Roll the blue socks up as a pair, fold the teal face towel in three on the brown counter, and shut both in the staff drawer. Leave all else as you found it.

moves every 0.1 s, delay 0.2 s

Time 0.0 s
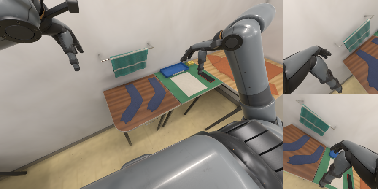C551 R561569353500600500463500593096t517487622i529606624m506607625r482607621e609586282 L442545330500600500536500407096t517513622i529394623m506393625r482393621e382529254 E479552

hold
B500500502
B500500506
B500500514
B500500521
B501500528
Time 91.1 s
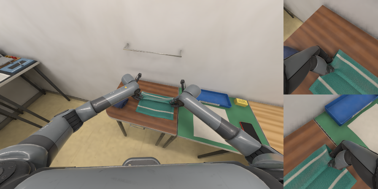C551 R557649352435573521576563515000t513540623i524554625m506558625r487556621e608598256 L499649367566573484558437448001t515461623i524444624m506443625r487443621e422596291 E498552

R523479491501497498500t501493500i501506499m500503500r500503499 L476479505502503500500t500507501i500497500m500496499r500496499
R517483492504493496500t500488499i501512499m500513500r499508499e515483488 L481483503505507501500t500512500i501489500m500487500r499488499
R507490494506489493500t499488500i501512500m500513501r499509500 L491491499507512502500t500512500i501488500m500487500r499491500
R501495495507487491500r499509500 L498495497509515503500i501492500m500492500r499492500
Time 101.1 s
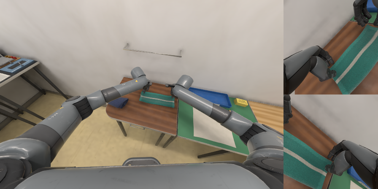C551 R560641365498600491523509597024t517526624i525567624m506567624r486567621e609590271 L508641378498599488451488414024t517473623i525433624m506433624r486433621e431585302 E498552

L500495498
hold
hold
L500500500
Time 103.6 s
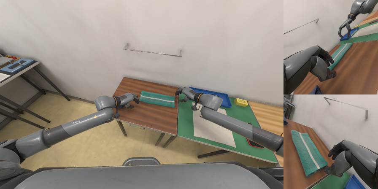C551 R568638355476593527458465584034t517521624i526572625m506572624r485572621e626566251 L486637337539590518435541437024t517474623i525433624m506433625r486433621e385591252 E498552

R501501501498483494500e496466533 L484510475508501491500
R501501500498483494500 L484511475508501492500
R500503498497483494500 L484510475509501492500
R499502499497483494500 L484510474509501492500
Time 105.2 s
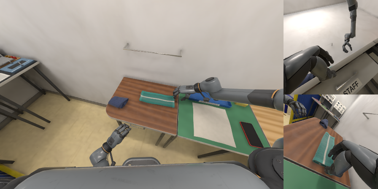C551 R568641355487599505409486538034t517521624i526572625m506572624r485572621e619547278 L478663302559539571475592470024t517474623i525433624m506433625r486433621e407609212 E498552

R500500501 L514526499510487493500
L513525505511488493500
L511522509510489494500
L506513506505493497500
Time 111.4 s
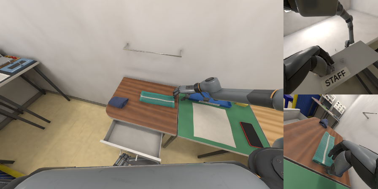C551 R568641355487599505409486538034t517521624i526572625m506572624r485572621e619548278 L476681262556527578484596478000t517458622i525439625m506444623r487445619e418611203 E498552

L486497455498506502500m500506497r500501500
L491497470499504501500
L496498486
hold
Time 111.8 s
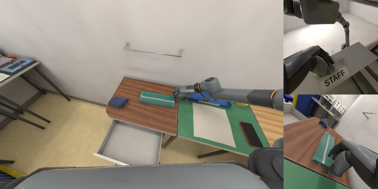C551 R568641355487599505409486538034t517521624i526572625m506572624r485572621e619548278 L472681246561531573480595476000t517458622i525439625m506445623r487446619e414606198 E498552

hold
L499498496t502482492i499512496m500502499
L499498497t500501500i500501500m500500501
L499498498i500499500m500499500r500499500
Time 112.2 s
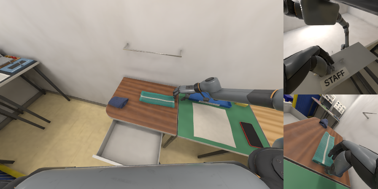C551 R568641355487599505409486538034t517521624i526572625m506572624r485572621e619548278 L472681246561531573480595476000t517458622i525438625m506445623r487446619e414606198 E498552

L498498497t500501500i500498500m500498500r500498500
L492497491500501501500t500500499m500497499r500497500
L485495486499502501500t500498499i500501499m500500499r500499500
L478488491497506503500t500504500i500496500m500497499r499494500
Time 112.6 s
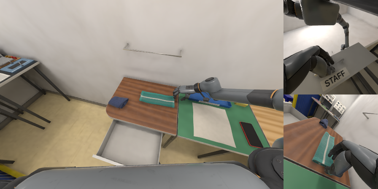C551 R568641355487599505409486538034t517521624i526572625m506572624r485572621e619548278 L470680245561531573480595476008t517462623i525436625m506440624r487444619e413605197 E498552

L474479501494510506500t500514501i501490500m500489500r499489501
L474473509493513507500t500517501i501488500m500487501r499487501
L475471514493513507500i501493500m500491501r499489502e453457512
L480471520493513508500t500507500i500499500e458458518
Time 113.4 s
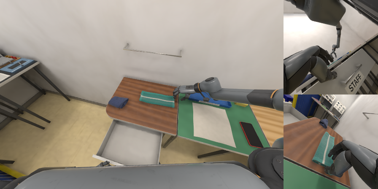C551 R568641355487599505409486538034t517521624i526572625m506572624r485572621e619548278 L454660255571557542452582470034t517478623i526427625m506428624r485428621e382574205 E498552

L502475546495509508500
L505477547496509509500
L508479547496509509500
L512482547496509510500
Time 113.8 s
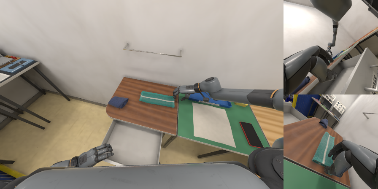C551 R568641355487599505409486538034t517521624i526572625m506572624r485572621e619548278 L455650274568569527437573473034t517478623i526428625m506428624r485428621e375564218 E498552

L515485547497509510500
L518488547498508510500
L521490547498508511500
L523491547498508511500
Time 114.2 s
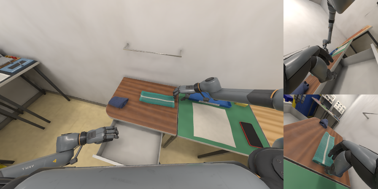C551 R568641355487599505409486538034t517521624i526572625m506572624r485572621e619548278 L461644294559580514423560479034t517478623i526428625m506428624r485428621e373564233 E498552

L523491548498508511500
L523491548498509511500
L523492548498509511500
L523493548499508511500
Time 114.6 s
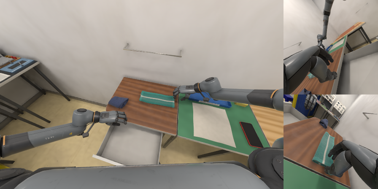C551 R568641355487599505409486538034t517521624i526572625m506572624r485572621e619548278 L471641314545589505412546488034t517478623i526428625m506428624r485428621e376567256 E498552

L522494547499507510500
L521495548500506509500
L520497549501506508500
L518500548501505507500
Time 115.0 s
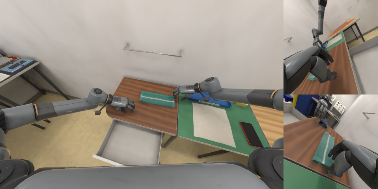C551 R568641355487599505409486538034t517521624i526572625m506572624r485572621e619548278 L480639335531595499405531498034t517478623i526428625m506428624r485428621e387566281 E498552

L518502548501505506500
L518502548502505506500
L518502549502505506500
L517503549502504507500
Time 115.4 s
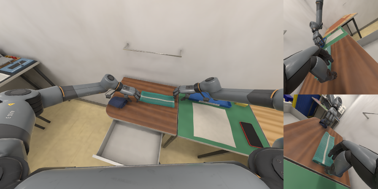C551 R568641355487599505409486538034t517521624i526572625m506572624r485572621e619548278 L488639356522598498403522507034t517478623i526428625m506428624r485428621e405567298 E498552

L516503546502504506500
L509501528502502504500e539500515
L502500509
L498499501
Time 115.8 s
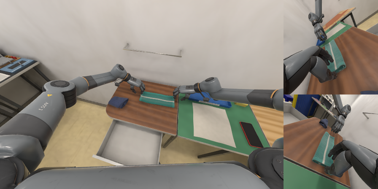C551 R568641355487599505409486538034t517521624i526572625m506572624r485572621e618548278 L494641373514599498402514513034t517478623i526428625m506428624r485428621e427569308 E498552

hold
hold
hold
L501501501
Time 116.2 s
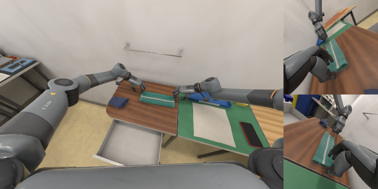C551 R568641355487599505409486538034t517521624i526572625m506572624r485572621e619548278 L494640374513599499402514512034t517478623i526428625m506428624r485428621e427568309 E498552

L500501501
hold
hold
hold
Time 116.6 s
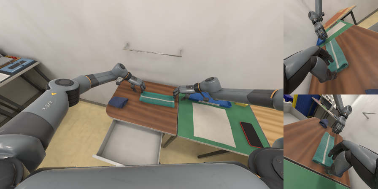C551 R568641355487599505409486538034t517521624i526572625m506572624r485572621e619548278 L494641374513599499402514512034t517478623i526428625m506428624r485428621e427568309 E498552

R493511502 L507511498500502500500
R486522504500499500500 L513522496500503500500
R487525504 L513526496500503500500
R491522503500499500500 L508522499
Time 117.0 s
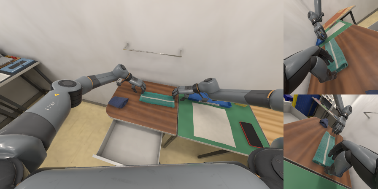C551 R565646356487599505408486537034t517521624i526572625m506572624r485572621e617551281 L497646373514599498402514515034t517478623i526428625m506428624r485428621e432572309 E498552

R495520502 L505520498
R497517500 L502516499
R499509500 L501509499
R500503500 L500504499
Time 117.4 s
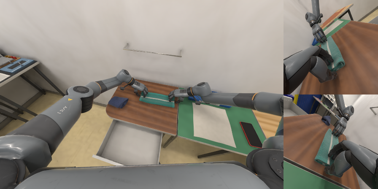C551 R562655357487599505408486536034t517521624i526572625m506572624r485572621e615558284 L500654373514599498402514516033t517478623i526428624m506429624r485428621e440578307 E498552

Lm500499501
L500504500
hold
Rm500501501 Lt499501501m500498501
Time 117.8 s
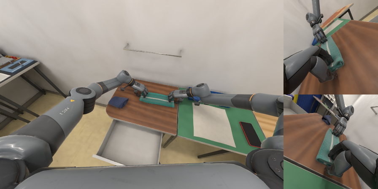C551 R562655357487599505408486537034t517521624i526572625m506572624r485572621e615558284 L500654373514599499402514516033t517478624i526428624m506429624r485428621e440578307 E498552

hold
R500503500r500500499 Li500500501r500500499
Rt500503500i500498500m500498500r500497500 L500505500t499498500i500502501m500502501r500503500
R500503500t500505500i500496500m500495500r500495500 L501505500t500494500i500504500m500505500r500505500
R499504500t500505500i500496500 Li499506500m500505500
R499504500t500505500i500495500m500495500r500495500 L501505499t500494500i499507500m500506500r500505500
R499503500t500504500i500495500m500495500r500495500 L501505499t500495500m500505500r500505500
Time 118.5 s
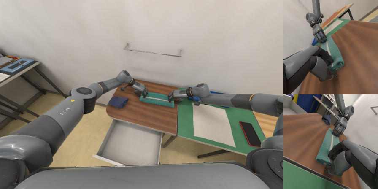C551 R562655358487599506408486537027t517525624i526569625m506569625r485569621e615558284 L500654373514599499402514516026t517474624i526431625m506432625r485432621e441579307 E498552

R499503500t500504500i500495500m500495500r500495500 Lt500495500i499507500m500505500r500505500
Rt500504500i500495500m500495500r500495500 L500505500t500494500i499508499m500506500r500505500
R500504500t500504500i499495500m500495500r500495500 L500505500t500494500i499509499r500505500
R499504500t500505500i499494500m500494500r501494500 L500505500t500493500i500504499m500506500r500505500
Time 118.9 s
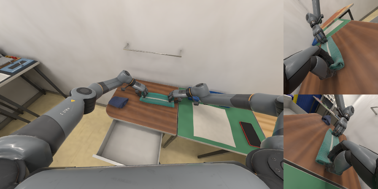C551 R561655358487599506408485537019t517530624i525565625m506565625r486564621e614558285 L501654373515599499402515516017t517469624i525436626m506436625r486437621e441579307 E498552

R499504500t500505500i499493500m500494500r501494500 L500506500t500492499m500506499r500505500
Rt500506499i499493499m500494499r501494499 L500506500t500491499m500502499r500506500
R500505500t501506499i499492499m500493499r501494499 Lt501490496i499507498m500503498r501507500
R500505500t501506500i499492499m500493499r501494499 L499505500t503476490i499515495m500507497
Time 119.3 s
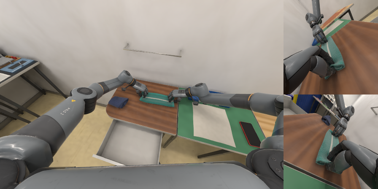C551 R560655358487599506408485536011t516533624i525561626m506560625r486558621e614558285 L502654373515599499402515516008t517464624i525439625m506440625r486442621e441579308 E498552

R500505500i499492499m500499499r500495500 L500505500t505465481i498523491m500512496
R500505500t501505500i499492499r500495500 L500505500t506463479i498524489m500512495
R500505500t502509497i499492497m500495498r500495500 L500505500
R499503499t504524490i499484493m500490497r500495499 L499503499499500502500
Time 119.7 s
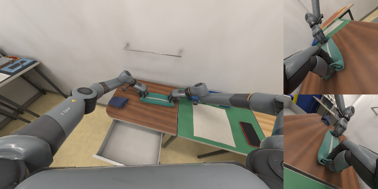C551 R559655359487599506408485536005t516536625i524556626m506558625r487553622e614558286 L503654373514599499402514516002t517460623i524442624m506441624r487446622e441578308 E498552

R498493494500501498500t506537481i498477488m500486495 L498493494498501506500
R498480489501502497500t507540477i498475487m500487494 L497482489497502510500m500512495
R497472485502502497500 L496473487498502512500
R496470485502502498500t507539478m500488494 L497471487498502511500
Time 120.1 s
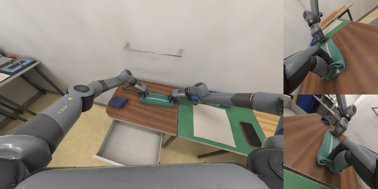C551 R558651355489599506408488538000t516538623i524555625m506555624r487549621e616554282 L502650369506600496402507517001t517459623i524442624m506442624r487447621e436573308 E498552

R498482490r500499500 L498481492498501507500t506463479
R500494498
Rt507539478i498474487m500487494 L499501501
Lr500501500
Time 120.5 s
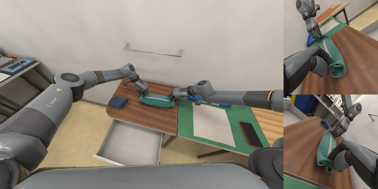C551 R557642352491599508409488539000t516539623i524555625m506555624r487548621e619547279 L501642366495600494402497519001t517459623i524442624m506442624r487447621e433564312 E498552

hold
hold
hold
Rt507540478
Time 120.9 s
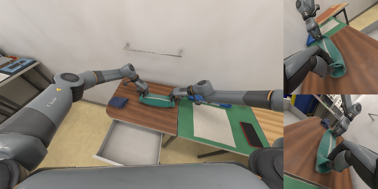C551 R557642352491599508409488539000t516538623i524555625m506554625r487548621e619547279 L501643366496600494402497519001t517459623i524442624m506442624r487448621e433564311 E498552

R498501496500500499500 L497500497
R486499480 L486499481501500500500
R474497464500500498500 L474497464
R469496456 L468496455501500500500
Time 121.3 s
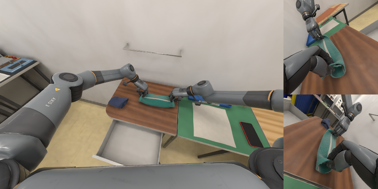C551 R555643348492599508409489539000t516539623i524555625m506555625r487548621e619546276 L498643362495600494402497519001t517459623i524442624m506442624r487448621e427562310 E498552

R468496456501500498500 L468496454501500501500
R470498457 L469497456501500501500
R471498458500499499500 L470497457
R471498458500499498500 L470497456501500501500
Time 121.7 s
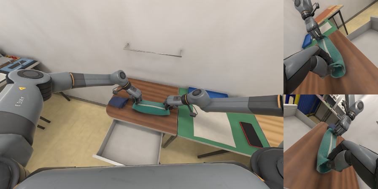C551 R542641329494599509408491539000t516539623i524555625m506555625r487548621e621541274 L485641344495600497402495518001t516459623i524442624m506442624r487448621e406554302 E498552

R469497457 L469497456
R469497457500500498500 L469497456
R470499458m500487493 L470498457500500501500
R472503461499500498500 L472502459501500501500e476485469
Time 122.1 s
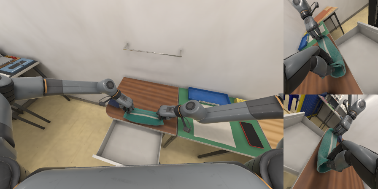C551 R528640310497599510408493539000t516539623i524555625m506554625r487548621e617536280 L472640325494600499402494518001t516459623i524442624m506442624r487448621e391547290 E498552

R475509465498499497500 L475509464501500501500
R481521474495499495500 L481521472501500503500
R486534482493500493500 L487534480502500504500
R491542491492500493500 L493542489502500504500
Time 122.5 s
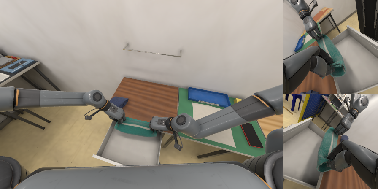C551 R518645295502600506408500538000t516539623i524555625m506554625r487548621e607539294 L461645310492600501402492517001t516459623i524442624m506442624r487448621e383544279 E498552

R495546496493499494500 L496546494501500503500
R498545499495499496500e492543503 L499544497501500502500
R500542500497500498500e501542495 L499541499i498523490
R501540501499500499500e498537495 L500539500500500501500
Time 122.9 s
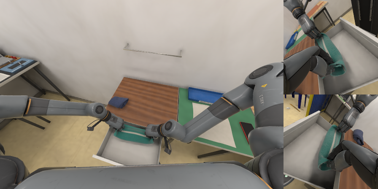C551 R515664291511599496408512537000t516539623i524555625m506554625r487548621e598554302 L459664306488599503402487517001t516459623i524442624m506442624r487448621e386554282 E498552

R501540503e495534495 L500539501
R502540503500500499500 L500539503500499501500i498523489m500512495
R501536503 L500535502
R502521502 L500521501
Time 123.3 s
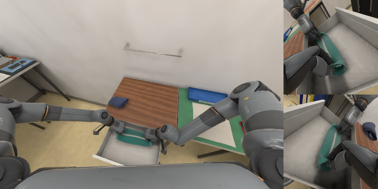C551 R515681292513599495408514536000t516539623i524555625m506554625r487548621e595569301 L459681306486599502402486516001t516460623i524443625m506442624r487448621e390567285 E498552

R502506501 Lt507462478i498523489
hold
hold
Rt507539479m500488494 Lt506463479m500511495
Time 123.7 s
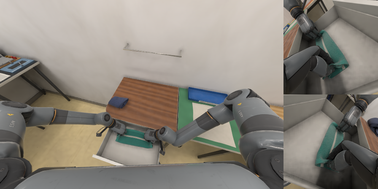C551 R515686293513599495408514536000t516539623i524555625m506554624r487547621e594573300 L459686307486599503402486516001t516460623i524443625m506443624r487448621e392571285 E498552

R502500501t504526488i499485493m500495497r499506501 L499499501t504475488i499514494m500505497r500495500
R502498501t502503497i500503498m500507499r499511500 L499497501t501499498i500499499m500495500r499489500
R501495501500500500500t501487500i501516500m500514500r498524502 L499495501500500499500t501514500i501489500m500489500r499484500
R501486500501500502500t501484500i501514499m500514500r498517500 L498486500500500498500t501517500i501488500m500489501r499489500
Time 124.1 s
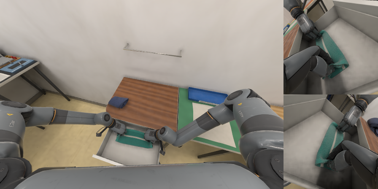C551 R515686292513599495408514537001t516539623i524556625m506556624r487552621e595573299 L459686307486599503402486516002t516460623i524442624m506441624r487444621e391570285 E498552

R502476498501500504500t501482501i501513500m500511501 L498476499500499496500t501518501i501488500m500491501r499492500
R503465496502500506500t500493500i500504499m500504500e520479491 L497464499500498493500t500508500i500495500m500497500
R504457496502500507500 L496456498499498491500t500502500m500499500r500497500
R505457497502501507500t500496500i500504500m500505500r499506500 L495456499500496490500t500504500i500495500m500494500r499493500
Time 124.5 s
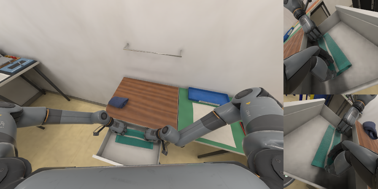C551 R516676292507600497407508537032t517523623i526571624m506570625r485569621e601567296 L458675306493600503401492515032t517478623i526429624m506430624r486432621e386565279 E498552

R507461498502502506500t500490500i501510500m500510500r499512500 L495459501500493489500t500510500i501490500m500489500r499488500
R509468499502503505500t500486500i501514500m500514500r499513500 L496463502500489489500t500515500i501485500m500484500r499487500
R511474501502503504500i501511500r499511500 L496468503500487490500t500518500i502483500m500483500r499485500
R512478502502504503500 L496472505501485490500t500519500i502482500m500482500r498482500
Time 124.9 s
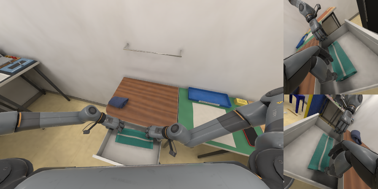C551 R519658291498600500408498540048t517515623i526579624m506579625r485579621e612556287 L457657306508600503400508504049t517486623i527420624m506420624r485421621e377557266 E498552

R512480502502504503500t500500501i500499500m500499500r500501500 L497474507501484490500t500519500i501485501m500482500r498480500
R511483503502504503500t500496500i500503500m500504500r500504500 L497477510500484492500t500516499i501485499m500484500r498482499
R511485504502505503500t500490500i501509500m500510500r499509500 L497480513500483494500
R511487506502505503500t500485500i501513501m500516500r499514500 L497483517500483496500t500504499
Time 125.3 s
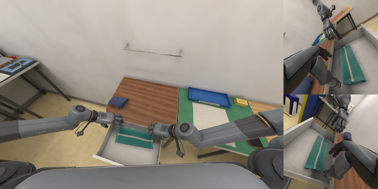C551 R524649292493600504411492545058t517509624i527584624m506584624r484585621e620550276 L456645310520598507404521482094t517509623i529398625m506398625r482398622e373552255 E498552

R510490507502506503500t500483499i501514501m500517500r499514500e507493482 L498487520500483498500
R508492507502506504500t500486498i501511500m500514500r499513500e507495483 L499489524499482499500
R508493508503506504500i501508498r499509500e506497483 L498491526498481501500
R509494509503506503500 L498492527498481502500
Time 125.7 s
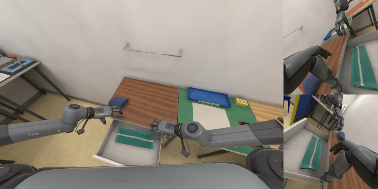C551 R528644296488599508416486552095t517491623i529601625m506603625r483601622e623547267 L455639318522597512413525457096t517513622i529395624m506393625r482393621e373550251 E498551

R509494509503506503500i500503499 L499491528499482502500
R508494508503506504500 L499491527499482502500
R508495508503506504500 L499492527498482502500
R508495508503506503500 L499492527498482502500
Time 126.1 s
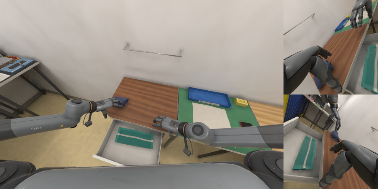C551 R531641299484598514422479559096t517487622i529604624m506607625r482607621e625546261 L453635330516598514428521433096t517513622i529395624m506393625r482393621e374548256 E498552

R509494509503506503500 L499491528499482502500
R508493508503506504500 L499491527499482502500
R508494508503506504500 L499492527498481502500
R508494508503506504500 L499492527498481502500
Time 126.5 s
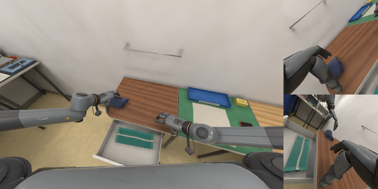C551 R535639303481596520429472565096t517487622i529606624m506607625r482607621e626543257 L453632343509599514449517416096t517513622i529395624m506393625r482393621e376546264 E498552

R508494508502505503500 L499492526499483502500
R505497505501503502500 L500495516500490501500
L500498505
hold
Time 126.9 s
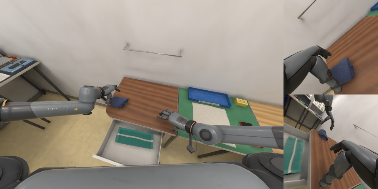C551 R537636306478594525435467569096t517487622i529606624m506607625r482607621e626542255 L452629352504599513470514406096t517513622i529395624m506393625r482393621e379547271 E498552

R499499499
hold
hold
hold
